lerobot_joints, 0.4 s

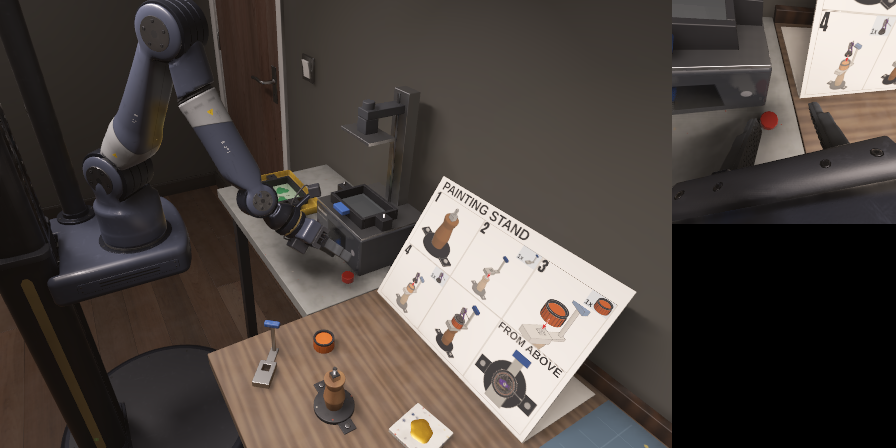R joints 48 39 113 -52 -26 -2, 443 -312 96, 70 -27 -66, 3 -91 40, 58. Torso joints 534. Base. Camera 41 -1019 699, 41 73 -54, 88 -48 2
{"j1.pos": 48.0, "j2.pos": 38.6, "j3.pos": 112.6, "j4.pos": -52.2, "j5.pos": -25.6, "j6.pos": -2.0, "grip.pos": 53, "t1.pos": 534.2, "forward.pos": 0.0, "left.pos": 0.0, "turn_left.pos": 0.0}

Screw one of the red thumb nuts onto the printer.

{"j1.pos": 53.9, "j2.pos": 48.3, "j3.pos": 109.8, "j4.pos": -61.3, "j5.pos": -43.2, "j6.pos": 17.2, "grip.pos": 53, "t1.pos": 534.2, "forward.pos": 0.0, "left.pos": 0.0, "turn_left.pos": 0.0}
